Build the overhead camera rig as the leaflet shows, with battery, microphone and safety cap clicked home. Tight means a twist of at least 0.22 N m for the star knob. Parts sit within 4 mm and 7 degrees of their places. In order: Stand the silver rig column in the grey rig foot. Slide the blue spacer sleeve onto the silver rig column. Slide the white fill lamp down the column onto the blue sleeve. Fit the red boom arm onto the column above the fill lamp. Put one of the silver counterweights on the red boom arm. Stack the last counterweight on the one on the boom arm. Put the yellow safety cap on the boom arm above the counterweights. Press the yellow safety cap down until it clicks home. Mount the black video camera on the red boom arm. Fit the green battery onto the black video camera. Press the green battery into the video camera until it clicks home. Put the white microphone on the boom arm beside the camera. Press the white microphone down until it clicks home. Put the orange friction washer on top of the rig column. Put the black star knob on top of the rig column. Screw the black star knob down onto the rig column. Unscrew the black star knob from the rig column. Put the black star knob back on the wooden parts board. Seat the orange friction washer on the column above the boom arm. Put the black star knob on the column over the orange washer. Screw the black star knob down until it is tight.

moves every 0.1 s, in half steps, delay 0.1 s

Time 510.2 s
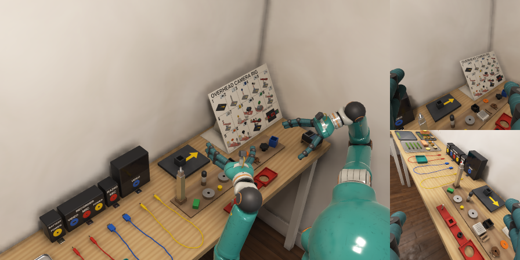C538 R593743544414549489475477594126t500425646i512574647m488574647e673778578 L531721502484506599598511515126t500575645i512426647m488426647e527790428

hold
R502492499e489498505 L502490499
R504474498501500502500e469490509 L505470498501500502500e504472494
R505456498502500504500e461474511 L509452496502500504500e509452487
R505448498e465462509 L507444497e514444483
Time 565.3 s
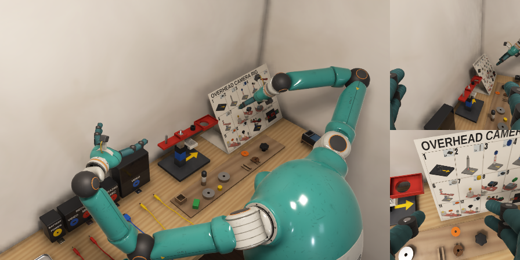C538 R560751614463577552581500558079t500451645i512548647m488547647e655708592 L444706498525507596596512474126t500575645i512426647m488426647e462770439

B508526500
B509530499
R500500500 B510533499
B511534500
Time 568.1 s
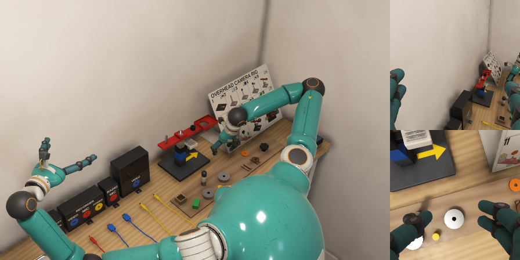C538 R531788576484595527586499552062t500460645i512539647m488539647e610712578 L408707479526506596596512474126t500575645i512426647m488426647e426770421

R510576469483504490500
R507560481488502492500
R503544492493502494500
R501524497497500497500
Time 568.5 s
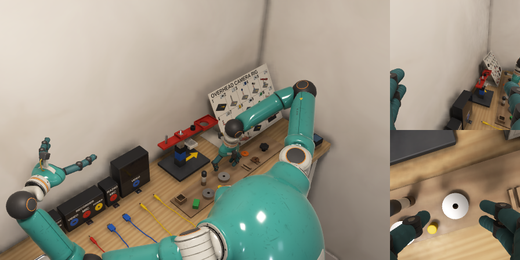C538 R533803570492598516587499550065t500458645i512540647m488540647e604717582 L408707479526507596596512474126t500575645i512426647m488426647e426770421

hold
hold
hold
R500516500
R498534501499500503500
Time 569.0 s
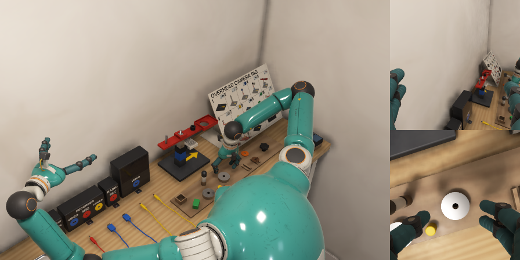C538 R533805570492598516587499550065t500458645i512540647m488540647e603718582 L408706479526506596596512474126t500575645i512426647m488426647e426770421

R498544501e485514507
R500544500
R500536500
R500526500
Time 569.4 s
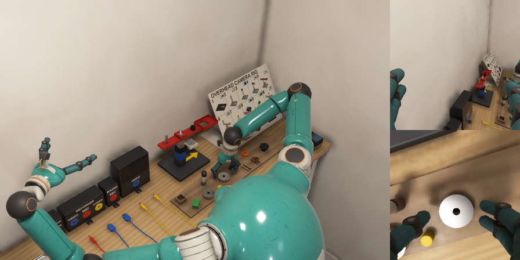C538 R533814570491598515587500550065t500458645i512540647m488540647e600721584 L408707479526506596596512474126t500575645i512426647m488426647e426770421

R500514500
hold
hold
Rt500504500i500496500m500496500
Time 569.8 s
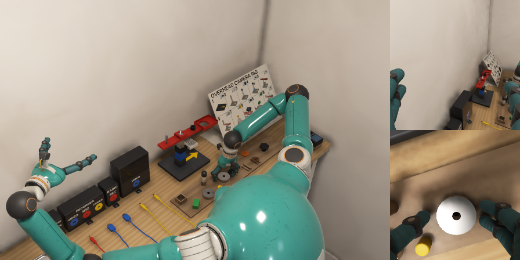C538 R533817570491598515587500550065t500458645i512540647m488540647e599723584 L408706479526506596596512474126t500575645i512426647m488426647e426770421

Rt500505500i500495500m500495500
Rt500505500i500495500m500495500
Rt500505500i500495500m500495500
Rt500505500i500495500m500495500
Rt500505500i500495500m500495500
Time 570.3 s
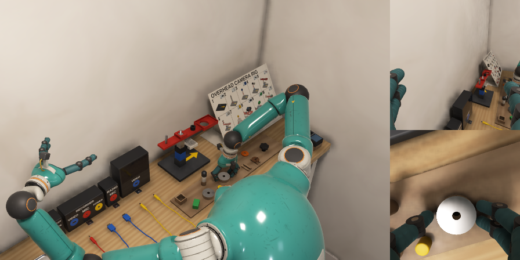C538 R533817570491598515587500550056t500463645i512536647m488535647e599723584 L408707479526506596596512474126t500575645i512426647m488426647e426770421

Rt500505500i500495500m500495500
Rt500504500i500495500m500495500
Rt500499500i500499500m500499500
Rt500507499i500495499m500495499
Rt500515496i500490497m500489497
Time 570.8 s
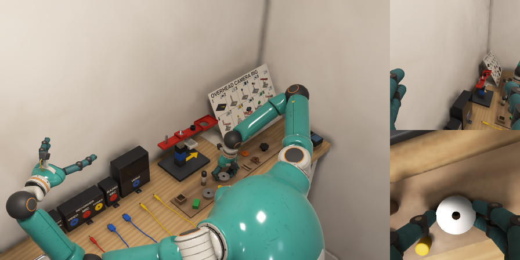C538 R533817570491598515587500550046t500468645i512530647m488530647e599723584 L408707479526506596596512474126t500575645i512426647m488426647e426770421

Rt500521494i500485496m500485496
R500496500m500485496
R496478502t500520494i500484496m500484496
R492454501
R478432501498496501500
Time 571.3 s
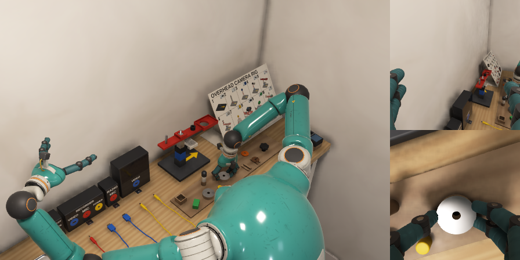C538 R533817570491598515587500550042t500470645i512529646m488529646e600723584 L408707479526506596596512474126t500575645i512426647m488426647e426770421

R468416501498494501500
R461408502500494500500
R460406503500492500500e489458490
R459406501499492503500e486462489
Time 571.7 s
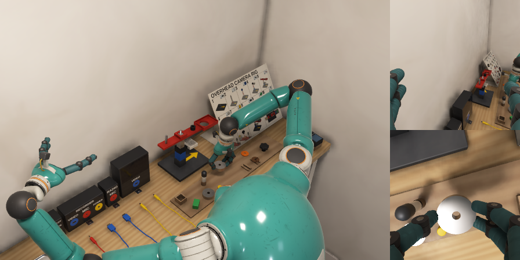C538 R528801571490599514585501552042t500470645i512529646m488529646e600716582 L408706479526506596596512474126t500575645i512426647m488426647e426770421

R459406501499492503500e484466489
R460408503500492500500e481468491
R460408503500494500500e475466489
R455408503498494501500
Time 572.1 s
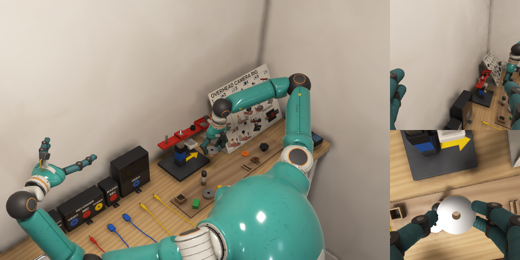C538 R518778571488598513581502558042t500470645i512529646m488529646e596708580 L408707479526506596596512474126t500575645i512426647m488426647e426770421

R449414503498492501500
R434428503501492502500
R418444502501492502500
R409466502498492501500
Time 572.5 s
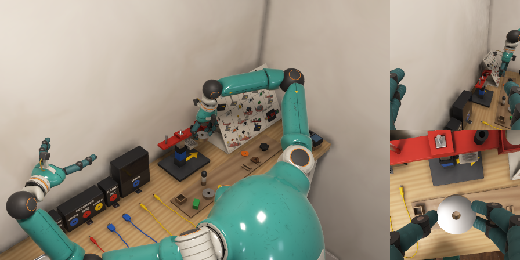C538 R506759571486598511578504563042t500470645i512529646m488529646e587702578 L408707479526507596596512474126t500575645i512426647m488426647e426770421

R402484502499492503500
R402498502501492502500e411498483
R413506502501492502500
R442520502
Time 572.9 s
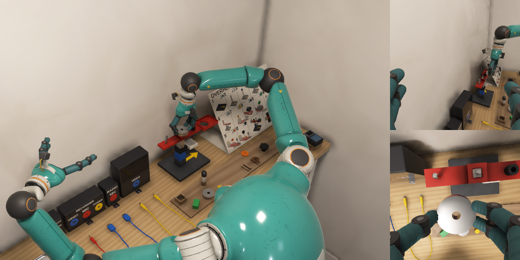C538 R486755571485598509574505568042t500470645i512529646m488529646e568701575 L408707479526507596596512474126t500575645i512426647m488426647e426770421

R472530502501498502500
R492522501
hold
hold
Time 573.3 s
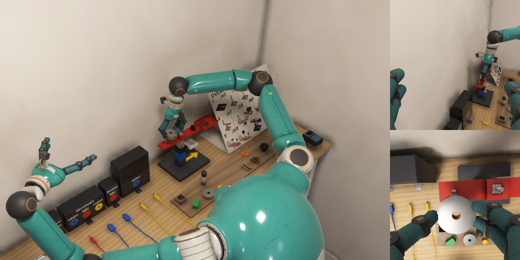C538 R477760572485598509572505569042t500470645i512529646m488529646e560704574 L408707479526507596596512474126t500575645i512426647m488426647e426770421

hold
R491502509
R479504516499500498500
R475504518
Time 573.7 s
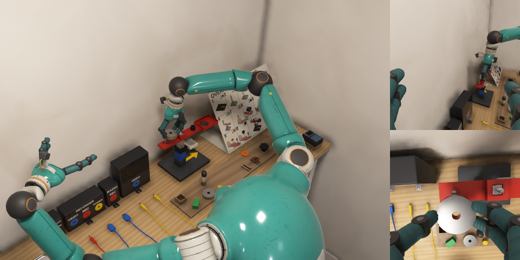C538 R477760572484598509572505569042t500470645i512529646m488529646e560704574 L408706479526506596596512474126t500575645i512426647m488426647e426770421

R479504516
R487506510
R497510503
R499512498
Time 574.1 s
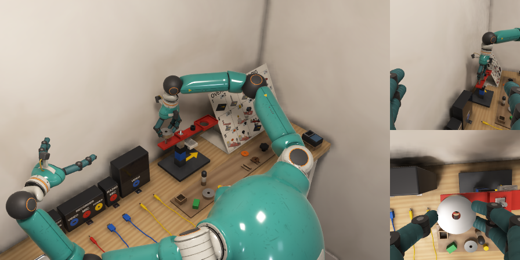C538 R472761576485599509572505569042t500470645i512529646m488529646e555706573 L408707479526506596596512474126t500575645i512426647m488426647e426770421

R499514498
R499522498
R501530497
R499532498
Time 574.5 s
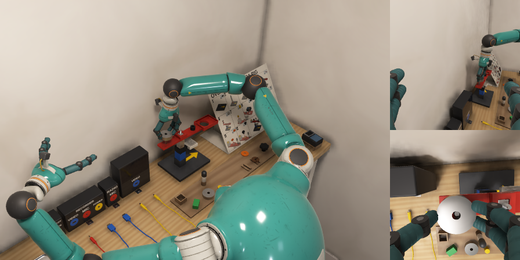C538 R472765575485599509572505569042t500470645i512529646m488529646e555708574 L408707479526506596596512474126t500575645i512426647m488426647e426770421

R499532498
R498528496501498497500
R498520496
R496512495505500496500
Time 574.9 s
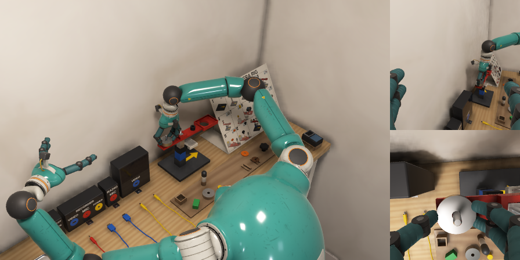C538 R472772575486599509572504570042t500470645i512529646m488529646e554710575 L408707479526507596596512474126t500575645i512426647m488426647e426770421

R496508495508500494500
R495506494507500492500
R495508494506500493500
R497506497505500496500
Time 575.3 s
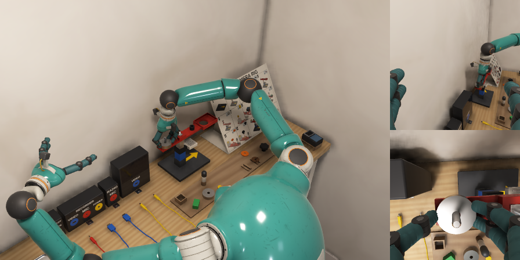C538 R471775574490599513572498570042t500470645i512529646m488529646e550711573 L408706479526506596596512474126t500575645i512426647m488426647e426770421

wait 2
R500502500t500515496i500488498m500489498
Rt500505499i500496499m500496499
Rt500499500i500501500m500501500
Rt500498500i500502500m500502500
Rt500497500i500503500m500503500
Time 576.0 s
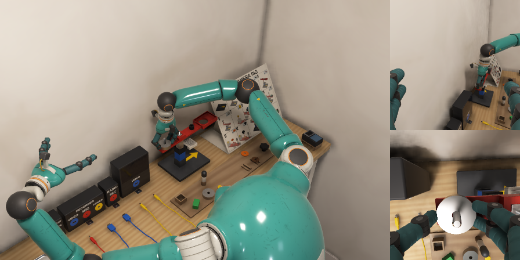C538 R470775574492598515572495570045t500468645i512531646m488530647e549711572 L408707479526506596596512474126t500575645i512426647m488426647e426770421

Rt500496500i500504500m500504500
Rt500491500i500509500m500510500
Rt500493500i500507500m500511500
Rm500511500
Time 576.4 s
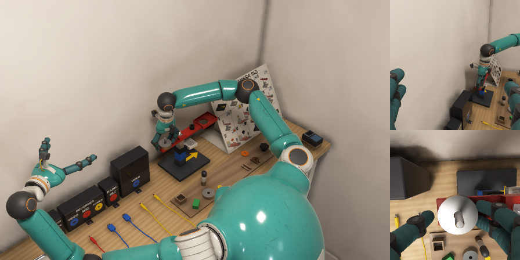C538 R470776574492599515572495570054t500464645i512535646m488534646e549711572 L408707479526506596596512474126t500575645i512426647m488426647e426770421

Rm500508500
Ri500501500
hold
Rm500501500
Rm500499500
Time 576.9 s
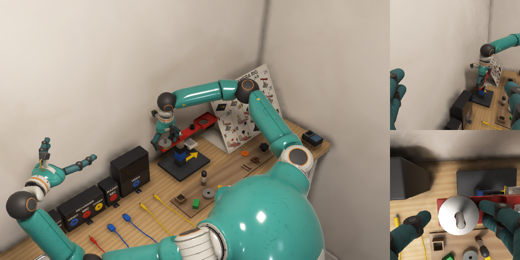C538 R470776574492599515572495570066t500460645i512540646m488544646e549711572 L408707479526506596596512474126t500575645i512426647m488426647e426770421

R500496500
R503480497500502500500m500498500
R511462491499504503500t500499500i500501500m500497500
R537464475501512506500e541464504
R564480458500522511500
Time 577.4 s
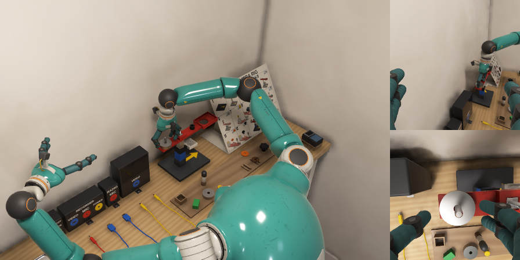C538 R472770572491598515573496568065t500459645i512540646m488542646e550709572 L408707479526506596596512474126t500575645i512426647m488426647e426770421

R577504452500530511500
R578528454499532507500m500499500
R573546456499534503500
R567558459497534499500
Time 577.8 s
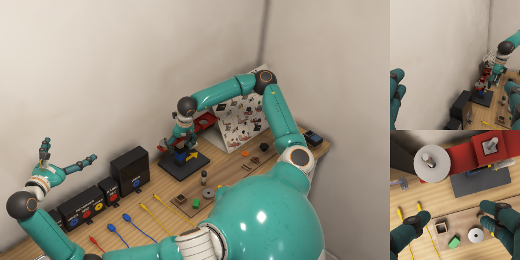C538 R489773562488598518587502550065t500459645i512540646m488541646e564703575 L408707479526506596596512474126t500575645i512426647m488426647e426770421

R563562461497534497500e511504506
R563564461497534497500e506504504
R563564461497534497500
R562562461497534497500
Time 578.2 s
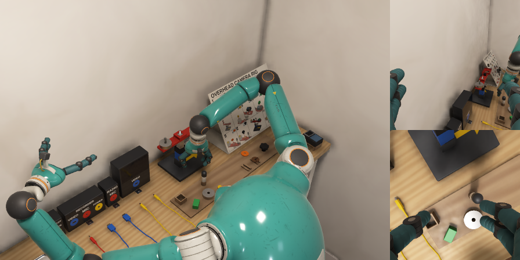C538 R501785555493598519596501529065t500459645i512540646m488541646e567704577 L408707479526507596596512474126t500575645i512426647m488426647e426770421

R559566465498532496500
R551562468499530498500
R534554478497522499500
R515542489500512500500
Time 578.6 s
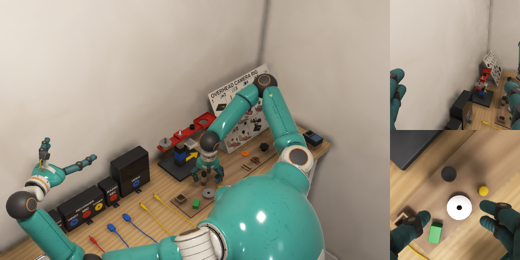C538 R515801546500598518600499504065t500459645i512540646m488541646e566709578 L408707479526506596596512474126t500575645i512426647m488426647e426770421

R504524498500506500500
R500508500
hold
hold
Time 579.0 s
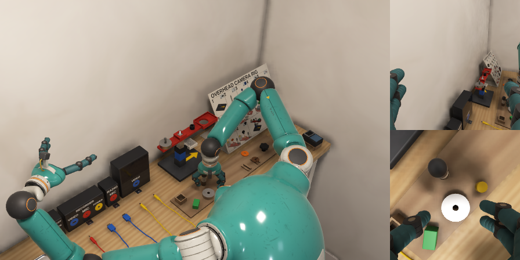C538 R516805546501598518600499499065t500459645i512540646m488541646e564712579 L408706479526506596596512474126t500575645i512426647m488426647e426770421

R499516498
R499534498e486516502
R499542498e481522502
R499542498e485524505
R499536498498500501500e489524505
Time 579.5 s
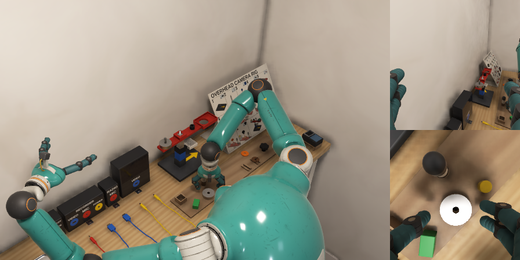C538 R516811545501598518600499500065t500459645i512540646m488541646e561715579 L408707479526506596596512474126t500575645i512426647m488426647e426770421

R500528500e495518502
R500514500
hold
hold
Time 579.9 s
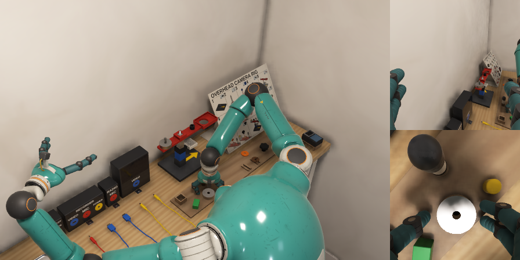C538 R516817545500599517600500500065t500459645i512540646m488541646e559719580 L408706479526506596596512474126t500575645i512426647m488426647e426769421

Rt500504500i500496500m500496500
Rt500505500i500495500m500495500
R500500500t500505500i500495500m500495500
Rt500505500i500495500m500495500
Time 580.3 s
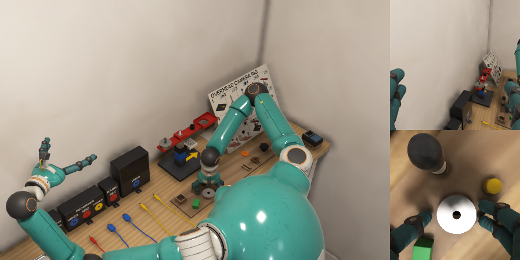C538 R516817545500599517600500500060t500462645i512538646m488538646e559720580 L408707479526506596596512474126t500575645i512426647m488426647e426770421

Rt500505500i500495500m500495500
Rt500505500i500495500m500495500
Rt500504500i500495500m500495500
Rt500505500i500495500m500495500
Rt500499500i500501500m500495500
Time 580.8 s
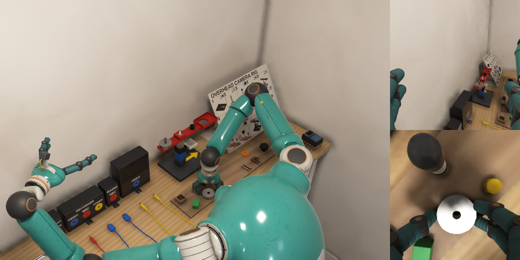C538 R516817545500599517600500499047t500468645i512532647m488532646e559720580 L408707479526506596596512474126t500575645i512426647m488426647e426770421

Rt500504500i500497500m500498500
Rt500512497i500491498m500493498
Rt500520495i500486497m500488497
R500496500t500520494i500485496m500486496
R500478500t500520494i500484496m500485496
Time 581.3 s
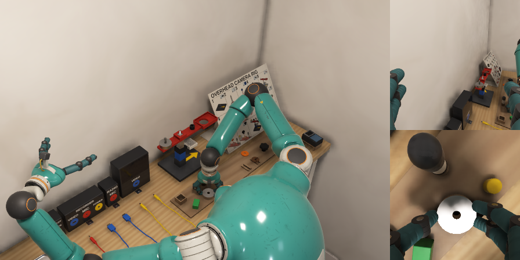C538 R516817545500599517600500500043t500470645i512530647m488530646e559720580 L408707479526506596596512474126t500575645i512426647m488426647e426770421

R499456503i500483496m500484496
R497430503
R493414503502500499500
R474412510e515446485
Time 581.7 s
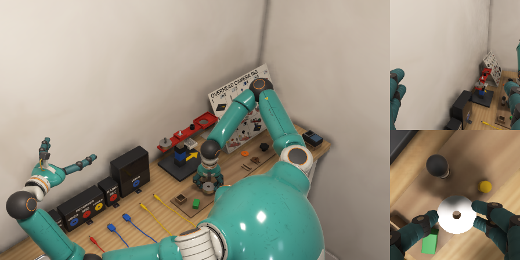C538 R515806546500599517600500500042t500470645i512530647m488529646e563714579 L408706479526506596596512474126t500575645i512426647m488426647e426770421

R454418520e503456483
R441428529e493470484
R433434532502500499500
R429436532
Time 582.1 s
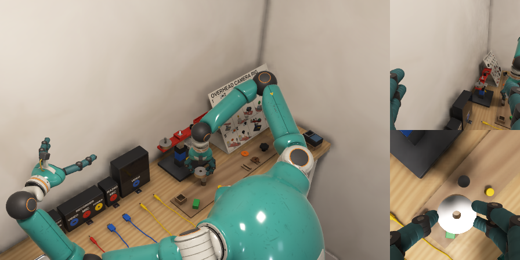C538 R507790549501598517600500500042t500470645i512530647m488529646e565705576 L408707479526506596596512474126t500575645i512426647m488426647e426770421

R429438532502500499500
R429436532502500499500
R429436532502500499500
R430436534502500499500
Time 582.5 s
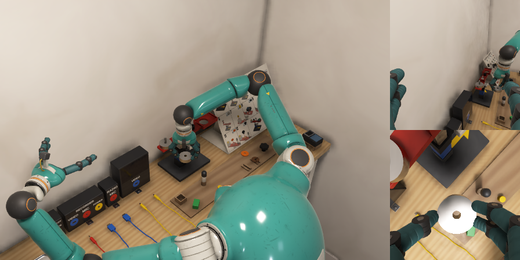C538 R490775557502598518600498500042t500470645i512530647m488529646e558702572 L408707479526506596596512474126t500575645i512426647m488426647e426770421

R430436534
R432440530
R438448528502500499500
R454478520
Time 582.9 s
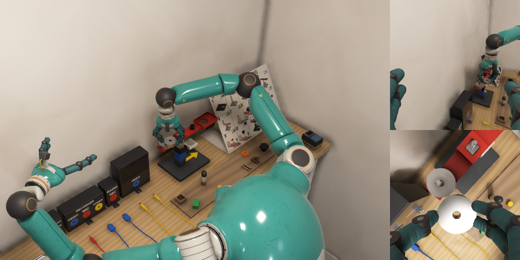C538 R476763563502598518600498500042t500470645i512530647m488529646e548701567 L408707479526507596596512474126t500575645i512426647m488426647e426770421

R474508511503502501500
R490516507
hold
hold
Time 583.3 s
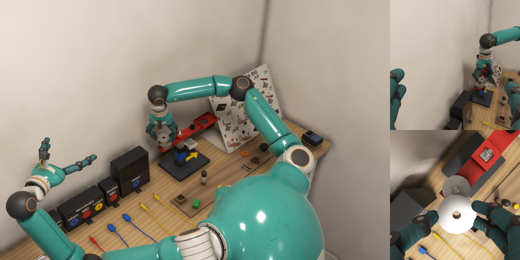C538 R470762566503598519600498499042t500470645i512530647m488529646e542703564 L408707479526507596596512474126t500575645i512426647m488426647e426770421

hold
R500502515
R502504530502500499500
R503504536
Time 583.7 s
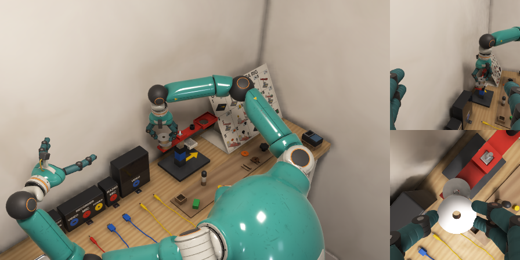C538 R470762567502598520600498499042t500470645i512530647m488529646e542703564 L408706479526506596596512474126t500575645i512426647m488426647e426770421

R503504531
R502508519
R501510506
R500510500
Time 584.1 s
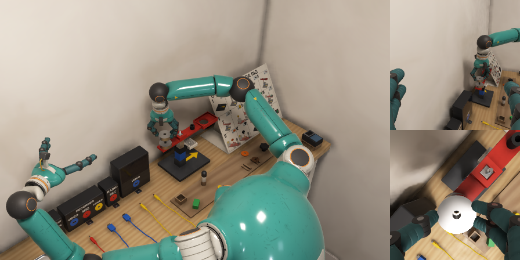C538 R470764574503598520600497499042t500470645i512530647m488529646e543705565 L408707479526506596596512474126t500575645i512426647m488426647e426770421

R499510498e497498497
R500512500
R500512500
R500516500
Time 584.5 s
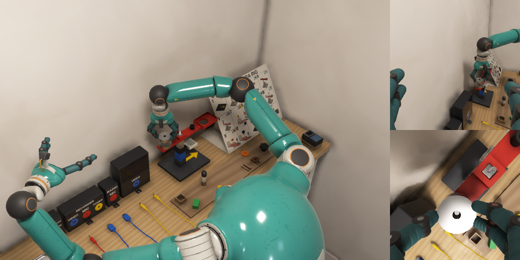C538 R470766574503598520600497499042t500470645i512530647m488529646e543705565 L408706479526506596596512474126t500575645i512426647m488426647e426769421

R500516500
R502518499
R502516499501498497500
R497514497503498497500
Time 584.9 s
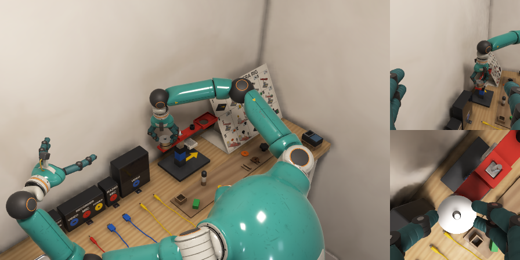C538 R470770574503598520600497499042t500470645i512530647m488529646e543707566 L408707479526506596596512474126t500575645i512426647m488426647e426770421

R493510494505500496500
R498508495505500496500
hold
R501504502
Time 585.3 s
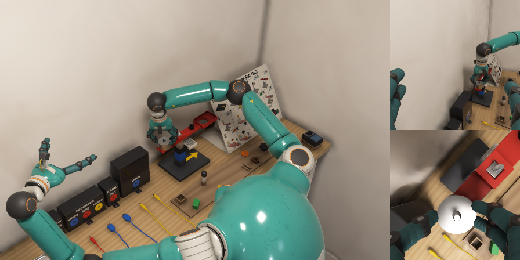C538 R469772573505597523600495500042t500470645i512530647m488529646e540707565 L408707479526506596596512474126t500575645i512426647m488426647e426770421

hold
R501506502t500515496i500488498m500489498
Rt500505499i500496499m500496499
Rt500499500i500501500m500501500
Rt500498500i500502500m500502500
Rt500497500i500503500m500503500
Rt500496500i500504500m500504500
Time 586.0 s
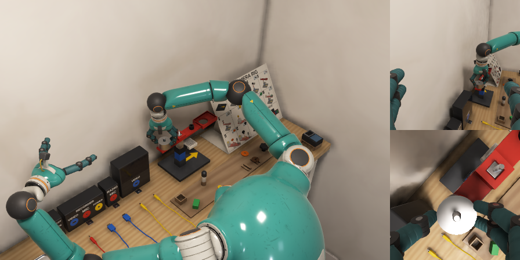C538 R469772573506597523600494500046t500468645i512532647m488531646e540708565 L408707479526507596596512474126t500575645i512426647m488426647e426770421

Rt500491500i500508500m500509500
Rm500507500
hold
Rt500498500
